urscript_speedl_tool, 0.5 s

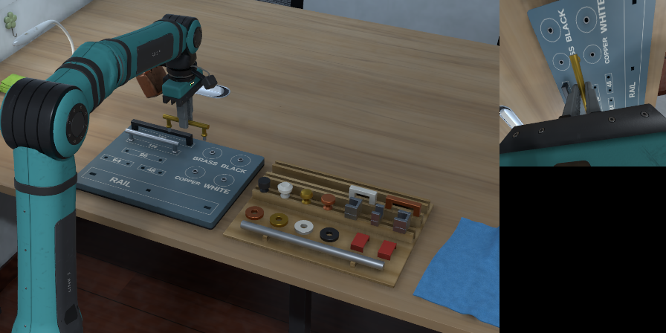R -167 1048 1658, 0 100 -1, -44 0 -90, 11. Camera 1935, -1 58 81, 100 2 0

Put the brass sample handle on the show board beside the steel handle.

speedl(in_tool([-0.170, 0.043, 0.056, 0.00, 0.00, 0.00]), a=5)
rq_move(255)
